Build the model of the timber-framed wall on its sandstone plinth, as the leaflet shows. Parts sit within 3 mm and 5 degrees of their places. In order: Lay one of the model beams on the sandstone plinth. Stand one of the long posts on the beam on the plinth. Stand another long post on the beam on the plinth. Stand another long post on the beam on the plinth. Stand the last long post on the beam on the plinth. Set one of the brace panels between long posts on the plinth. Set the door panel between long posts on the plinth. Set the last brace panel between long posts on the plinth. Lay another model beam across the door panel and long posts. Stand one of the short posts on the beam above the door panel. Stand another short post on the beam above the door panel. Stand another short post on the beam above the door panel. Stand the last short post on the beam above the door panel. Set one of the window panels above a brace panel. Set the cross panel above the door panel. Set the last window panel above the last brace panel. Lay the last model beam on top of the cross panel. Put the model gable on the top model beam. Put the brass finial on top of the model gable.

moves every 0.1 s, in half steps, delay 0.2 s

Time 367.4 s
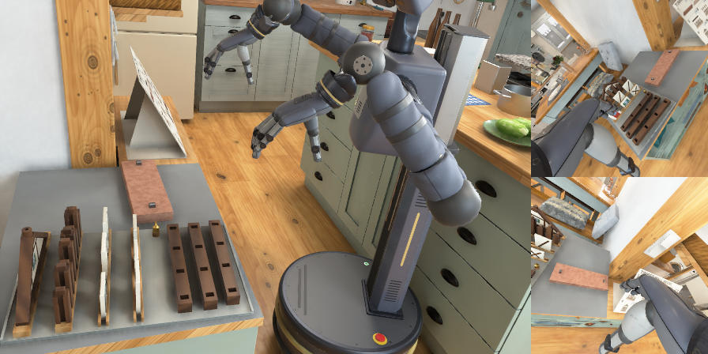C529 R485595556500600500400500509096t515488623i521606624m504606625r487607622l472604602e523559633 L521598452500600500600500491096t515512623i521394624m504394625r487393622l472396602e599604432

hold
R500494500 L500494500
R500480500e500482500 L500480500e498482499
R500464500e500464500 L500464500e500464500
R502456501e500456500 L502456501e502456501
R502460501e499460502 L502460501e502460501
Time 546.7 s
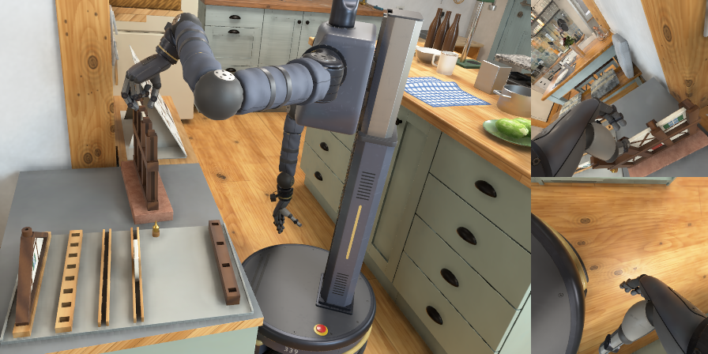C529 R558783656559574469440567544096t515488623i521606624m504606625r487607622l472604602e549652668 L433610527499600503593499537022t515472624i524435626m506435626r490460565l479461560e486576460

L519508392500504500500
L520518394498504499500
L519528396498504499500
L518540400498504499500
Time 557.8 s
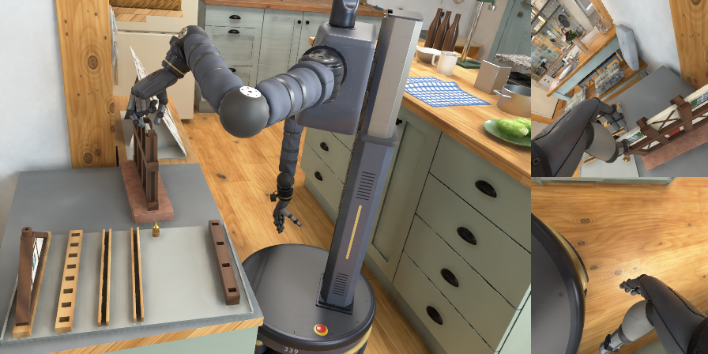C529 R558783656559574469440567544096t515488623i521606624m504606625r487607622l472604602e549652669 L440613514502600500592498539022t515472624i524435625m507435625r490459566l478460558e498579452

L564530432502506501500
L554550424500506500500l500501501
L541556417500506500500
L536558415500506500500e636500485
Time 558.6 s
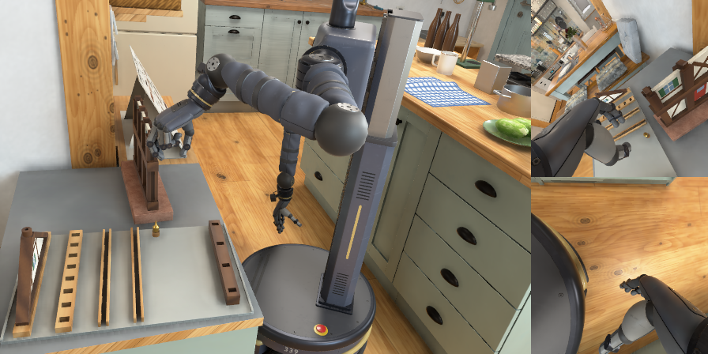C529 R558783656559574469440567544096t515488623i521606624m504606625r487607622l472604602e549652669 L460623485502600500595498532035t514478624i524428625m507428625r490459566l479461560e545578440

L575550436e619494540
L580554446500504500500e611490546
L583560460500504500500e594492550
L577572477500504500500e576490543
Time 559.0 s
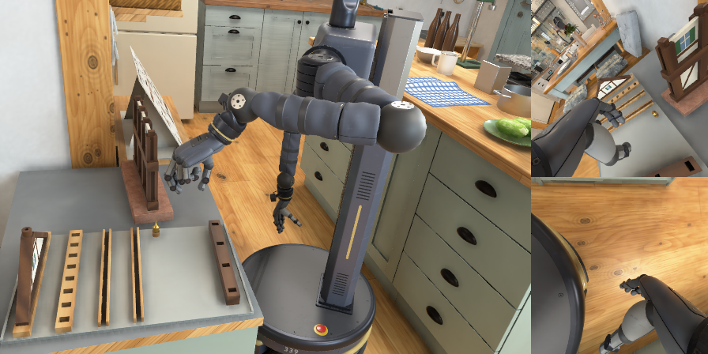C529 R558783656559574469440567544096t515488623i521606624m504606625r487607622l472604602e549652669 L474634469501600500596499529035t514478624i524428625m507428625r490459566l479461560e572576447

L565582492500504500500e541484528
L544586495e511484506
L527582497e486496491
L511568498e480508484
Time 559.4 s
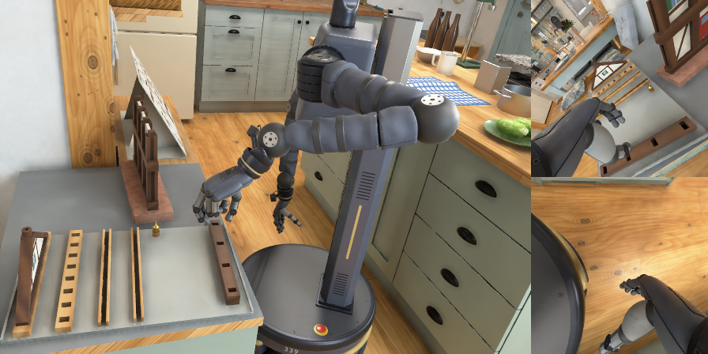C529 R558783656559574469440566544096t515488623i521606624m504606625r487607622l472604602e549652669 L490650464500600500597500525035t514478624i524428625m507428625r490459566l479461560e588573455

L505550498500502500500e481512487
L501530498e490514492
L500518500e495512496
Le498508499
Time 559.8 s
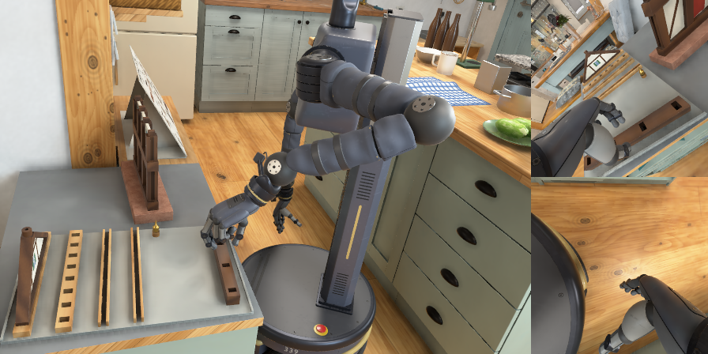C529 R558783656559574469440567544096t515488623i521606624m504606625r487607622l472604602e549652669 L494664463500600500597499525035t514478624i524428625m507428625r490459566l479461560e585574453

L500502500
hold
hold
hold
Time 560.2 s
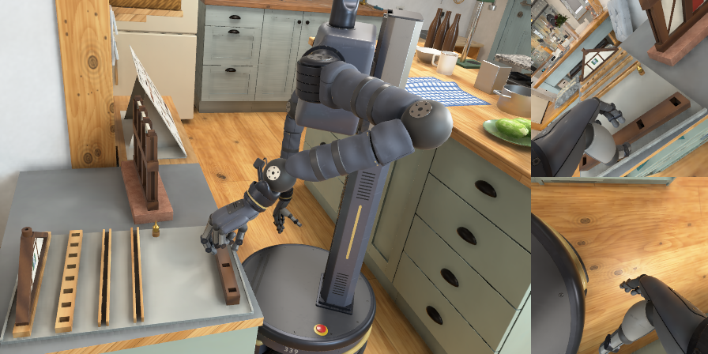C529 R558783656559574469440567544096t515488623i521606624m504606625r487607622l472604602e549652669 L494667463500600500597499524035t514478624i524428625m507428625r490459566l479461560e584576453

L498514499
L499528497t501496500i500504500m500504500e492518493
L499530497t501495500i500510500m500510500e491518495
L499522497i500505500m500505500e495516496
L500512500t500497500i499499500m500501500e498510499
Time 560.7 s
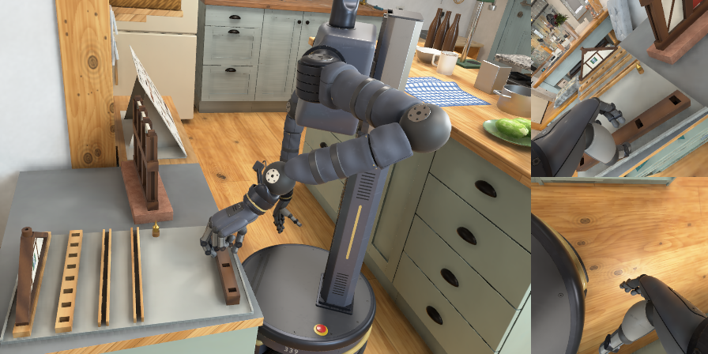C529 R558783656559574469440567544096t515488623i521606624m504606625r487607622l472604602e549652669 L494670463500600500597500524033t515477624i524429625m507429625r490459566l479461560e583578452

Lt500494499i499502499m499502499l500500499e500504500
Lt501484496i499509498m499508497r500500497l500499498
Lt502475491i498514496m499514494l501500497
L500500500t503474491i498514496m499514494r500500497l501499497
